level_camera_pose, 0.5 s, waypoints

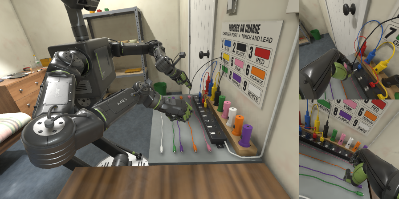R 94 362 518, 28 94 18, 95 -26 -15, 10, tips 18 29 107, 18 65 108, 7 43 74, -10 40 66, -21 39 60. L 196 337 811, 55 80 -22, -28 -7 -96, 4, tips 12 -33 124, 16 -60 126, 7 -44 64, -10 -43 57, -21 -41 51. Base. Camera 1241, -5 44 90, 99 11 0
R524591380528594518595474485010t500500500i500500500m500500500r500500500l500500500 L549584453555580478472493404004t500500500i500500500m500500500r500500500l500500500 B500500500

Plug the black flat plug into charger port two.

R512595370511599497599489510010 L551586445561576479479490403000t502489497i502511497
